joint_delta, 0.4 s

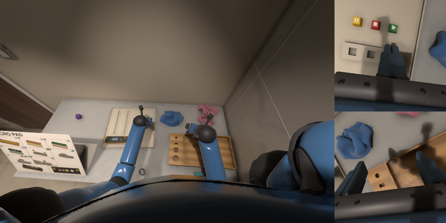R joints -6 -23 140 -8 -88 -145, 384 -214 162, 49 -8 -87, -47 -86 -18, 94. L joints -19 3 93 -6 -68 -168, 544 76 38, 48 -7 -87, -13 -99 0, 2. Torso joints 708. Base. Camera 99 -10 840, 53 -7 -84, -14 -99 0

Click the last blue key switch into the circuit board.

L502496552490449518498 B500500500
